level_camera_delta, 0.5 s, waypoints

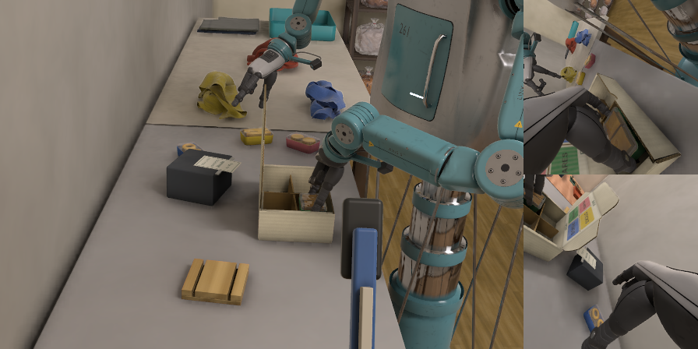R -7 489 1509, -35 93 -8, -55 -27 -79, 72, tips 15 -12 123, 16 105 124, 6 44 74. L 133 577 1177, -34 94 -6, 1 -6 -100, 54, tips 15 3 125, 15 -86 126, 6 -45 62. Base. Camera 641, 2 41 91, 100 -5 0

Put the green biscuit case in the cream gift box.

R500500500500500500499t500500500i500500500m500499501 L500522500500500500485t501486501i501514500m500501501 B500500500
